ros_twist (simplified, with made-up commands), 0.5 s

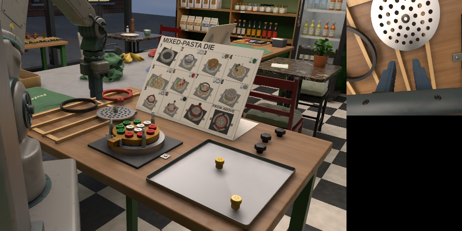R 555 -207 92, 0 0 -100, -89 -45 0, 27. Base. Camera -528 -142 437, 89 -28 -36, -29 -96 3

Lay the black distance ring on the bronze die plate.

twist: {linear: {x: 0.118, y: 0.032, z: -0.031}, angular: {x: 0.01, y: 0.02, z: 0.29}}
gripper: {position: 0.027}
cmd_vel: {linear: {x: 0.000, y: 0.000}, angular: {z: 0.000}}
